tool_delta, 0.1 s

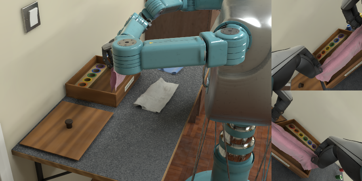R -19 679 1457, 0 100 0, -93 0 36, 0, tips 16 35 122, 20 49 123, 4 43 124. L -85 680 1285, 0 100 0, 93 0 -36, 0, tips 14 -33 123, 19 -45 124, 4 -43 123. Base. Camera 845, 1 53 85, 100 -1 0

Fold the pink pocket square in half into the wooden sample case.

R500497517t500510497i500495498m501498499 L500502516500501500500t503485496i500510496m500503498 B500500500
